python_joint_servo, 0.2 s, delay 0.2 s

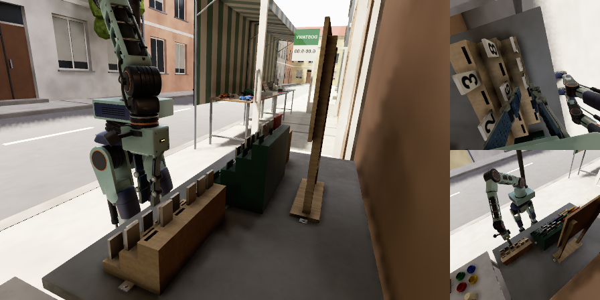R joints 65 53 22 90 -26 42 -118, 387 -413 120, 0 1 -100, -100 6 0, 24. Torso joints 433. Base. Camera 763 -888 422, -33 90 -29, 93 36 4
arm.servo_j([1.133, 0.925, 0.390, 1.575, -0.453, 0.738, -2.058])
arm.gripper.move(0.024)
torso.move(0.433)
base.move(0.000, 0.000, 0.000)

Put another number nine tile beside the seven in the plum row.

arm.servo_j([1.117, 1.019, 0.354, 1.535, -0.483, 0.671, -2.052])
